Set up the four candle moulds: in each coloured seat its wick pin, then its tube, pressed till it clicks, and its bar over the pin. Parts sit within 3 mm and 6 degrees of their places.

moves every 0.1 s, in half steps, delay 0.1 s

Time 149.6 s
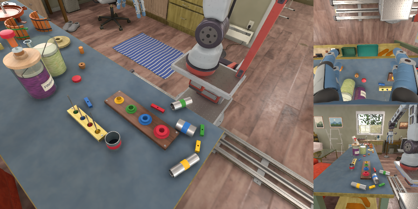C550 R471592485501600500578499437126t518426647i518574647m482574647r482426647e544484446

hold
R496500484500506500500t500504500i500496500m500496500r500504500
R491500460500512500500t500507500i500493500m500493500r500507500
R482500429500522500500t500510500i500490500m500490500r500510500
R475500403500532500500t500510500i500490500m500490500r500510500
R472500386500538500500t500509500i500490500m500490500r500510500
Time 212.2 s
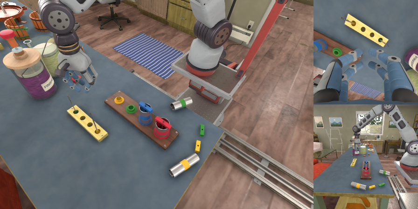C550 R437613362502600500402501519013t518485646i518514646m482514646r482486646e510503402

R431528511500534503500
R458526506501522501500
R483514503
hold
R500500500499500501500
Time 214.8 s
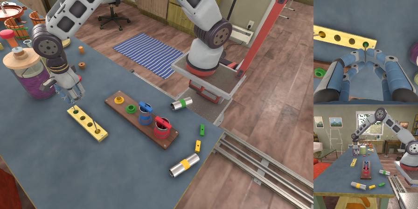C550 R424633364500600500409500541003t518490647i518509647m482508647r482491647e494518399

Rt500503498i500495498m500495498r500504498
Rt500504497i500492496m500492496r500507496
hold
Rt500507498i500491497m500491497r500508497
R500498500t500507498i500492497m500491497
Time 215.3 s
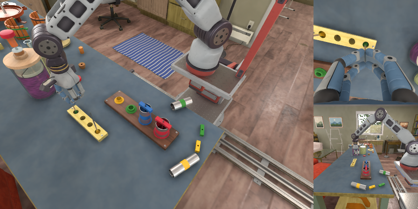C550 R424633364500600500409500541000t518491647i518507647m482505647r482493646e494518399

R500486500
R500472500
R507456501
R517450503
R535456504
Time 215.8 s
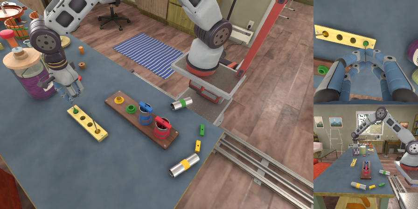C550 R424628364500600500409500541000t518492647i518507647m482505647r482493647e496515400

R551472505
R571486508
R584496509
R599500510
R606500512
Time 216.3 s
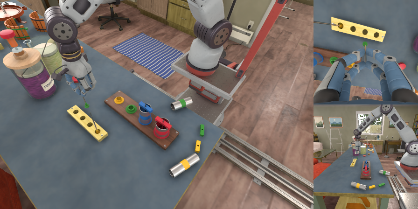C550 R439621366500600500409500541000t518492647i518507647m482505647r482493647e508504403

R610500513
R609500512
R603500512
R593500510
R578506509
